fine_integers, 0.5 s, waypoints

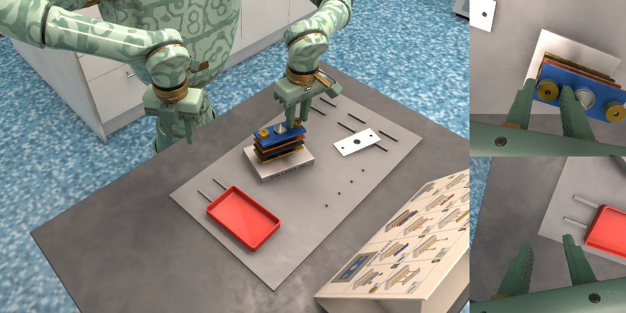R 448 -211 1051, 0 0 -100, 70 72 0, 36. L 519 60 1014, 1 0 -100, -3 -100 0, 30. Base. Camera 1038 -434 1668, -57 35 -74, 54 84 -2
44754,-21106,105091,-11786,-29104,-40,3578,51878,6013,101409,-31366,435,-126,2973,0,0,0

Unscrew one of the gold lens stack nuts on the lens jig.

44749,-21105,105092,-11786,-29105,-38,3578,51853,5960,101432,-26163,17067,-62,1973,7,-13,0
